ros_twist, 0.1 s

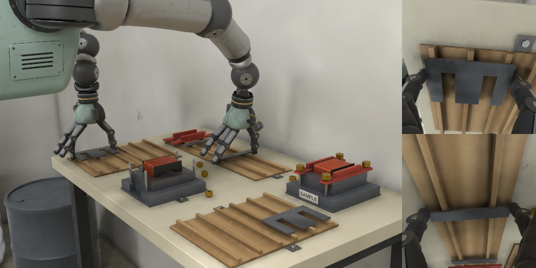R 636 49 19, -1 18 -98, -100 -1 1, 113, tips 0 -67 146, 23 98 134, 0 64 148, -23 102 129. L 323 350 18, -1 -4 -100, 100 1 -1, 113, tips 0 66 146, 23 -103 128, 0 -64 147, -23 -103 129. Base. Camera -221 -1081 470, 53 81 -27, 83 -55 -3

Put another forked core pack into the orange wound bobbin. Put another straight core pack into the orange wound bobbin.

right_twist: {linear: {x: 0.000, y: 0.000, z: 0.000}, angular: {x: 0.00, y: 0.00, z: 0.00}}
right_gripper: {position: 0.098}
right_thumb: {thumb_x: 0.000, thumb_y: 0.000, thumb_z: 0.000}
right_index: {index_x: 0.000, index_y: 0.000, index_z: 0.000}
right_middle: {middle_x: 0.000, middle_y: 0.000, middle_z: 0.000}
right_ring: {ring_x: 0.000, ring_y: 0.000, ring_z: 0.000}
left_twist: {linear: {x: 0.000, y: 0.000, z: 0.000}, angular: {x: 0.00, y: 0.00, z: 0.00}}
left_gripper: {position: 0.098}
left_thumb: {thumb_x: 0.000, thumb_y: 0.000, thumb_z: 0.000}
left_index: {index_x: 0.000, index_y: 0.000, index_z: 0.000}
left_middle: {middle_x: 0.000, middle_y: 0.000, middle_z: 0.000}
left_ring: {ring_x: 0.000, ring_y: 0.000, ring_z: 0.000}
cmd_vel: {linear: {x: 0.000, y: 0.000}, angular: {z: 0.00}}
